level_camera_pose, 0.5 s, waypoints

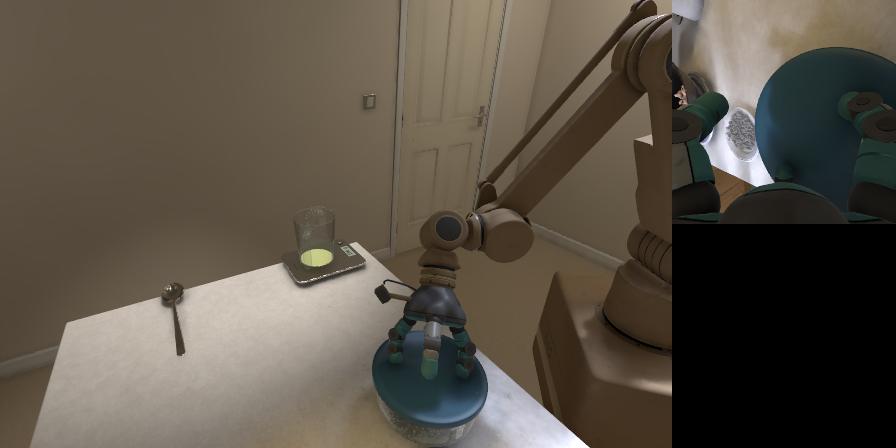R 138 461 409, -20 75 -63, 22 66 72, 105, tips 0 -64 120, 54 31 120, -54 31 120. Camera 582, -1 45 89, 100 3 0
R534615352480575437522566572105t500500500i500500500m500500500

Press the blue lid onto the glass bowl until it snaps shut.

R535605355480574436522567571133t500485500i516509499m483510499
